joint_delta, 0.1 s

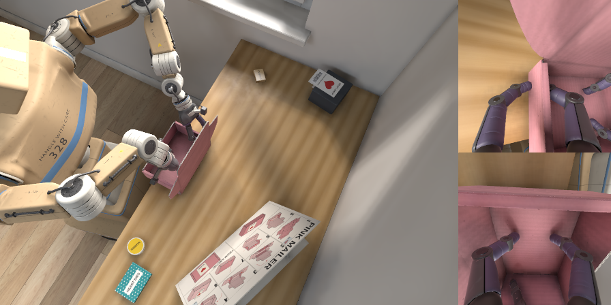R joints 109 -7 -108 70 -67 21 6, 432 3 19, 4 15 -99, -96 26 0, 52, tips 0 -34 146, 0 34 147. L joints 113 33 -124 108 -29 -13 -118, 511 127 30, 49 -42 -76, -25 -91 34, 5, tips 0 11 143, 0 -11 144. Torso joints 416. Base. Camera 700 -322 1152, -7 35 -93, 98 21 1

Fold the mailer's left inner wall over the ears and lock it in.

R488497496504508483507517t500495501i500512503 L502507502500505506497495t500485493i500525488 B500500500
